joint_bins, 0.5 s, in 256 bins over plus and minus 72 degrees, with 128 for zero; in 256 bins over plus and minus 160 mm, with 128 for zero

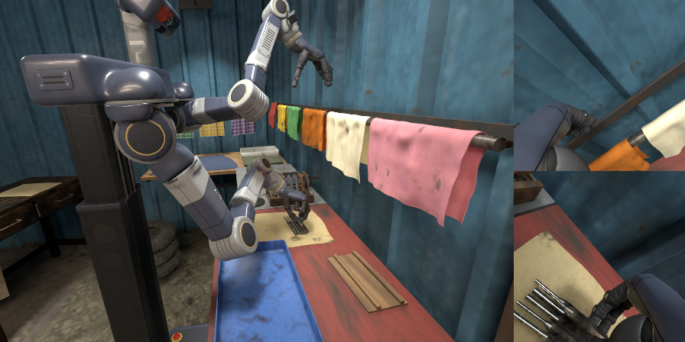R joints -12 32 -54 86 -14 -90 55, 458 69 860, 9 -15 -98, 99 10 7, 5, tips 14 37 124, 23 57 125, 5 57 125, -10 43 56, -22 42 51. L joints -41 103 34 76 -65 -115 -24, 521 116 1324, 0 0 -100, -100 0 0, 96, tips 15 12 123, 21 -106 124, 4 -106 125, -13 -107 122, -28 -104 102. Torso joints 611. Base. Camera 243 -713 1290, 9 95 -29, 99 -11 -5

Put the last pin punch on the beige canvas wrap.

129 128 129 123 132 134 124 0 128 128 128 128 128 128 128 128 128 128 128 128 128 128 128 128 128 128 128 128 128 128 255 128 128 128 128 128 128 128 128 128 128 128 128 128 128 128 128 128 128 128
